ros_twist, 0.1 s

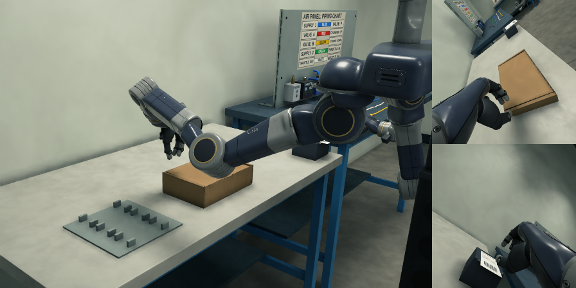R 360 -522 145, 84 2 -54, 54 1 84, 11, tips 15 28 124, 15 65 125, 6 44 75, -10 40 66, -21 39 60. L 619 146 150, 0 -1 -100, -17 99 -1, 21, tips 15 -29 124, 24 -65 125, 6 -65 125, -10 -40 66, -21 -39 59. Base. Camera -277 1097 610, 58 -75 -31, -78 -62 4

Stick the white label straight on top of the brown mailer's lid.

right_twist: {linear: {x: -0.019, y: -0.074, z: 0.006}, angular: {x: 0.01, y: -0.04, z: -0.05}}
right_gripper: {position: 0.012}
right_thumb: {thumb_x: 0.000, thumb_y: 0.000, thumb_z: 0.000}
right_index: {index_x: 0.000, index_y: 0.000, index_z: 0.000}
right_middle: {middle_x: 0.000, middle_y: 0.000, middle_z: 0.000}
right_ring: {ring_x: 0.000, ring_y: 0.000, ring_z: 0.000}
right_little: {little_x: 0.000, little_y: 0.000, little_z: 0.000}
left_twist: {linear: {x: 0.001, y: -0.003, z: 0.000}, angular: {x: 0.00, y: 0.00, z: 0.00}}
left_gripper: {position: 0.021}
left_thumb: {thumb_x: 0.000, thumb_y: 0.000, thumb_z: 0.000}
left_index: {index_x: 0.000, index_y: 0.000, index_z: 0.000}
left_middle: {middle_x: 0.000, middle_y: 0.000, middle_z: 0.000}
left_ring: {ring_x: 0.000, ring_y: 0.000, ring_z: 0.000}
left_little: {little_x: 0.000, little_y: 0.000, little_z: 0.000}
cmd_vel: {linear: {x: 0.000, y: 0.000}, angular: {z: 0.00}}
